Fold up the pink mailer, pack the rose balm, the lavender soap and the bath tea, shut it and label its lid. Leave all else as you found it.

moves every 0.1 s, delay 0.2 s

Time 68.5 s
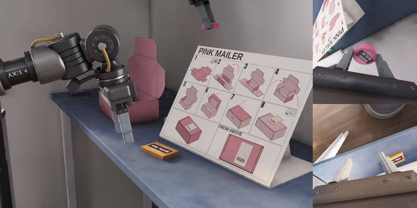C516 R480584462517598505470500595069e398549440 L542530563535593487535500594057e494451626

R501501499
R501501498
hold
L499500501
hold
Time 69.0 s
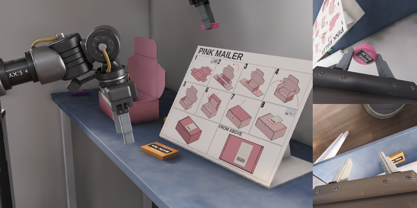C516 R480584461517598506470500595069e398549440 L542530563535593487535500594057e494451626

hold
R500500500 B500500503
B500500511
B500500524
R500499501 L499500502 B500500537
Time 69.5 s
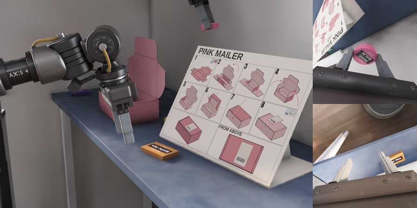C516 R480584462517598506469500595069e398549440 L542530564535593487535500594057e493451626

R500499502 B500500548
B500500558
R500500501 B500500566
L499500501500499500500 B500500572
B500500575
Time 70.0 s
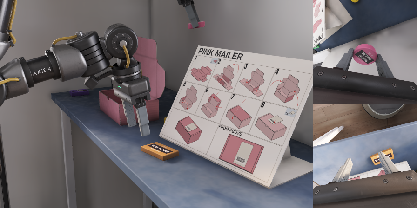C516 R488584476516598508454500589069e409549441 L532530587537593493519500598057e476451638

B501500578
B501500578
B500500576
B500500571
L500499499 B500500565
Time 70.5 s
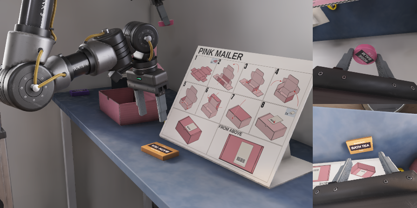C516 R496584502513598512431500572069e430549446 L506530621537593504489500599057e439451655

B500500556
L501499499 B500500547
B500500536
B500500523
R500500499 L501500499 B500500510
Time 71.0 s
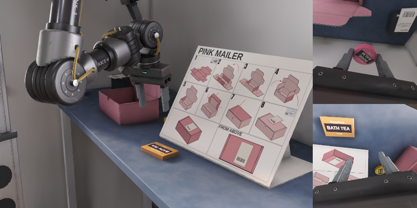C516 R497584523510598515417500556069e445549455 L481530641536593512468500595057e407451660

R500500498 L502500498 B494500498
B480500488
R500500498500500500500 B464501479
R497498496 B452501471
L495494493501501499500 B447502469
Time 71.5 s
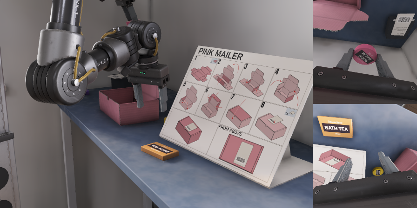C516 R494585520509599514416500555069e445549453 L478532639535593512467500595057e400451657

B445502469
R500500500 B452501473
B463501480
B479500487
L502503504
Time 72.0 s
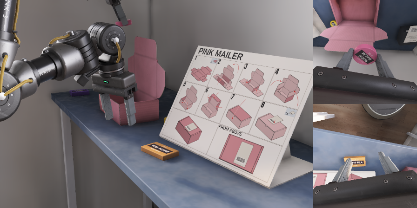C516 R473584489511598514423500564069e418549430 L470529608537593508479500598057e397451637

L503503504
hold
hold
hold
hold
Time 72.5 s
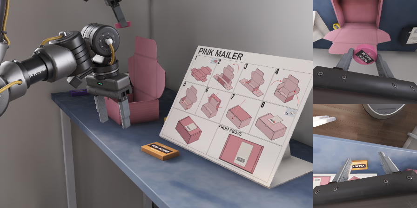C516 R472584487511599513424500565069e413549426 L471531607537593507480500598057e396451634

hold
hold
hold
hold
hold
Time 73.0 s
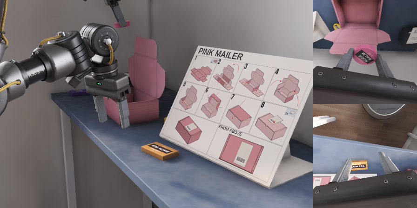C516 R471584487511598513424500565069e413549426 L470530606537593508480500598057e396451634

R501499502501500499500
R506497510502499497500
R512494521503497494500e517503501
R518490533506496491500e528505501
R522485543509495488500e536505503
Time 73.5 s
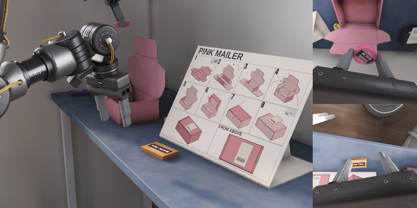C516 R473583490514598515423501564069e414550426 L470530606537593508480500598057e396451634

R522480553511493486500e543504505
R520476560513491485500e550501507
R515473565516490485500e556498507
R507472565517488486500e559494507
R498475561517485488500e562489506
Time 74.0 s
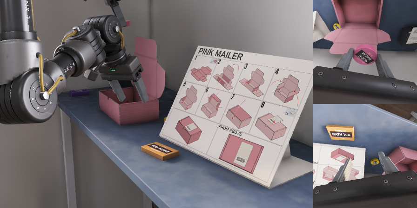C516 R484574516533588535417509555069e435551428 L470530606537593508480500598057e396451634

R489480554517483492500e563483505
R483488543515482495500e564476502
R479498529511482498500e564469500
R480509512506483502500e563463497
R485518496502484505500e560457494
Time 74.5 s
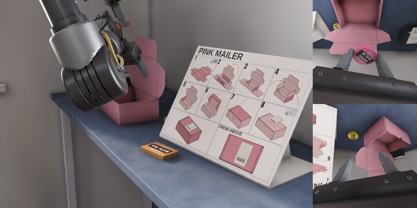C516 R482564542534569564408511537069e469544431 L470530606537593508480500598057e396451634

R492525481497487508500e553454491
R499529469494490510500e545453489
R504529461491494511500e538455488
R508527456489497511500e530458488
R511523454488500511500e523462488
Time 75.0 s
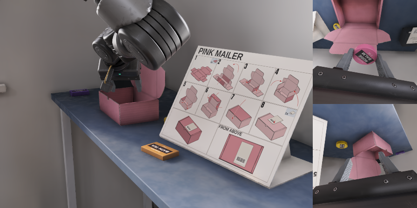C516 R476573538511570570401502513069e497523428 L470530606537593508480500598057e396451634

R512519456489502510500e518466488
R511515461490502508500e513473490
R509511469492502506500e509480492
R505507479494502504500e505488495
R502503490e503493498
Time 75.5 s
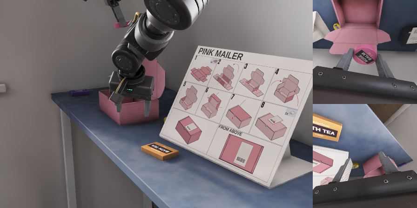C516 R482585514497584555402486515069e508505421 L470530606537593508480500598057e396451634

R501500497
hold
hold
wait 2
R499500500
R498500500
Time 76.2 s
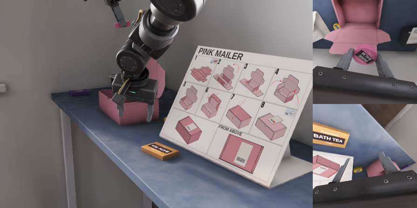C516 R483586510495586552403484517069e510501420 L470530606537593507480500598057e396451634

hold
hold
hold
R505502496499494499500 L503521497500497501500
R510504493497487497500 L507543493499495503500
R513505491496483496500 L509554492499494504500
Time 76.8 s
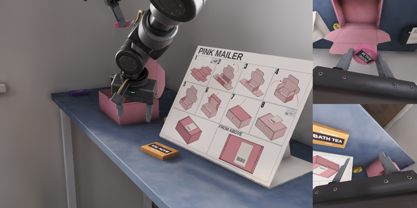C516 R483587510495586551403484516069e510501420 L470531606537593508480500598057e396451634

R513505491497483496500 L509552493499494504500e520533485
R513506490497483496500 L508553492499493504500e519531484
R512505491497483496500 L507551492499493503500
R511504491496483496500 L507551492499494503500
R511505491496484496500 L508551492499494503500
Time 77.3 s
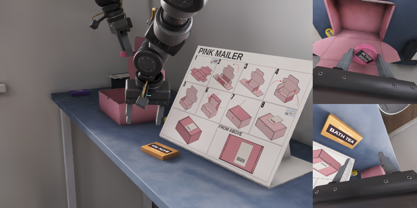C516 R489589506488589545401491490069e512497421 L475556602530595509470500595057e406468627

R512506492497483496500 L509552492499494503500
R512506491497483496500 L509547492499494503500e516529473
R512505491496484495500 L505529494
R512505490496484495500 L502510497500498500500
R511505491497483496500 L499500501
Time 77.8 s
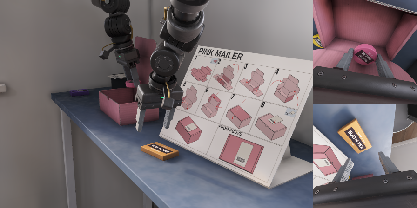C516 R496592501482592533409497458069e515495425 L479585598522597510459500591057e414486614

R510504492497484496500
R507502496498490497500
R503501498
hold
hold
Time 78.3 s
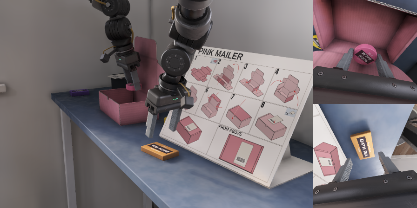C516 R501594497481595524422500437069e516493429 L479586598522597510458500591057e415488613

hold
hold
hold
hold
hold
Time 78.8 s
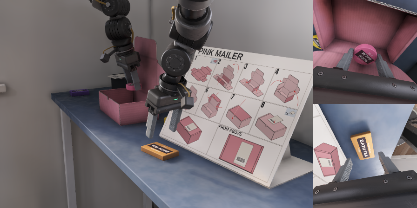C516 R501594497481595524422500437069e516493429 L479586598522597510458500591057e415488613

R496516504 L500515500
R494531507500499500500e497517517 L501530501
R495531506 L501539501
R499521503500500500497 L503536501
R499513500 L501531500
R500507500500500500497 L500521499
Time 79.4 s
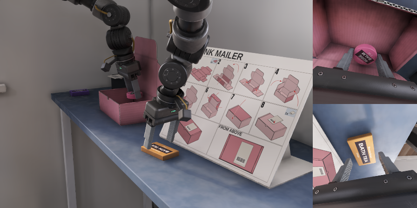C516 R499604499480595524423500437069e515498434 L480596598522597510458500591057e416494608

R500503499 L499513500
R500501500500500500497 L500508500500500500508
L500505500
R500501500500500500497
R499500500 L500500500
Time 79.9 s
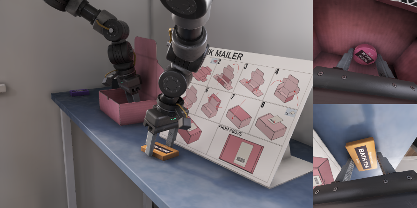C516 R499608499480595524423500437060e515501435 L480606598522597510458500591057e416502602

R499499500500500500497 L500497500
L500488500
R500499500500500500497 L499479501e500483514
R500496500 L499470501
R500492500 L497466501
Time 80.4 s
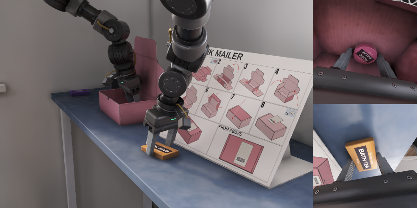C516 R499608499480595524423500437055e514501435 L480605598522597510458500591065e416501603

R500480500 L496463502
R498470503 L492463505
R493473522 L480474519e482481528
R485482543500501500500 L467490535e471486534
R481486556 L461500544
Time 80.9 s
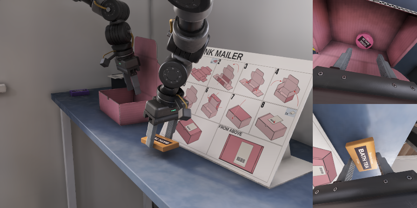C516 R499602499480595524423500437055e516497433 L479590599522597511458500591065e414489613

R481487557499501500500 L460503547499501500500
R482486556e501501552 L460504545
R482486553500501500500e498500552 L461504542
R482486552e495500551 L461504541
R482487553500502500500e492499551 L461506542
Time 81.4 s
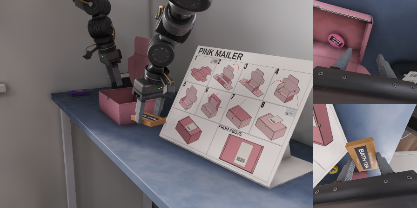C516 R490592526481595524422499438055e517498455 L459586620522597510458500591065e395485631

R481489555 L461508544
R481490556 L461508544500501500500e466497513
R481493556500501500500 L461508544e467496511
R482495555 L462508543e469497509
R482499555501502499500 L461508543e471500507
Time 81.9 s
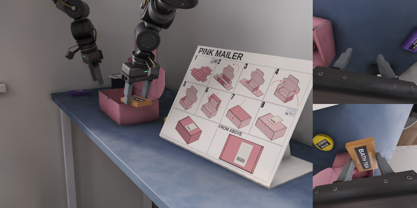C516 R482586551481595524420499440055e512498483 L441589640522597510459500591065e374483640

R483502551 L462507542e474501505
R489502532 L460507543e475501503
R496501511 L463507540e481502502
L478504524
R501500498 L493500508
